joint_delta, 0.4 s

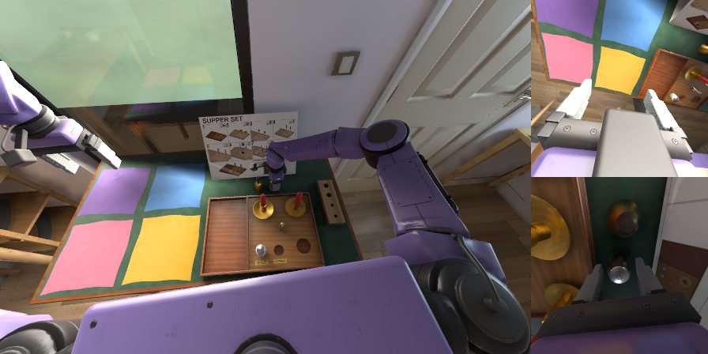R joints 90 19 52 79 82 62 -56, 522 -105 50, -1 0 -100, 99 11 -1, 54. L joints 86 77 116 108 39 145 154, 441 387 395, 0 0 -100, 0 -100 0, 94. Torso joints 838. Base. Head -8 58. Camera 119 -9 759, 53 -7 -85, -14 -99 0

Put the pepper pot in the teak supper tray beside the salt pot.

R489497499491497492502500 B500500500
